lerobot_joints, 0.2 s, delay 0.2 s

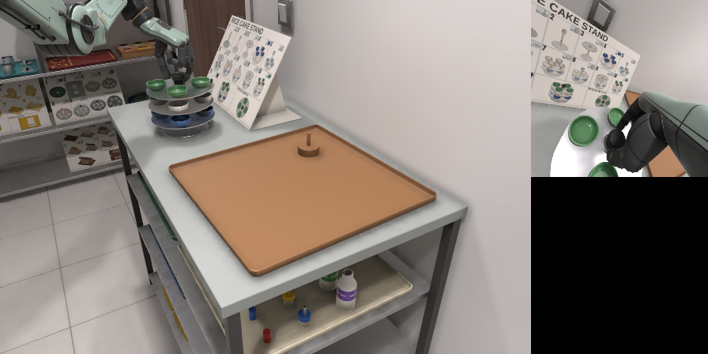R joints -41 48 53 -38 -99 85, 679 357 179, 0 0 -100, 64 -77 0, 24, tips 19 26 149, 21 85 150, 8 54 84, -13 50 74. Torso joints 760. Base. Camera -34 -709 562, 61 61 -51, 69 -72 -3
{"j1.pos": -41.0, "j2.pos": 47.8, "j3.pos": 53.1, "j4.pos": -37.7, "j5.pos": -99.4, "j6.pos": 84.7, "grip.pos": 21, "thumb_x.pos": 18.7, "thumb_y.pos": 25.9, "thumb_z.pos": 148.8, "index_x.pos": 20.6, "index_y.pos": 84.7, "index_z.pos": 150.2, "middle_x.pos": 8.2, "middle_y.pos": 54.2, "middle_z.pos": 84.3, "ring_x.pos": -13.3, "ring_y.pos": 49.7, "ring_z.pos": 74.3, "t1.pos": 760.2, "forward.pos": 0.0, "left.pos": 0.0, "turn_left.pos": 0.0}

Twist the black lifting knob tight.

{"j1.pos": -41.0, "j2.pos": 47.9, "j3.pos": 53.0, "j4.pos": -37.6, "j5.pos": -99.4, "j6.pos": 84.8, "grip.pos": 9, "thumb_x.pos": -4.1, "thumb_y.pos": 37.3, "thumb_z.pos": 148.0, "index_x.pos": 42.8, "index_y.pos": 73.8, "index_z.pos": 149.4, "middle_x.pos": 8.2, "middle_y.pos": 54.2, "middle_z.pos": 84.4, "ring_x.pos": -13.3, "ring_y.pos": 49.7, "ring_z.pos": 74.5, "t1.pos": 760.2, "forward.pos": 0.0, "left.pos": 0.0, "turn_left.pos": 0.0}
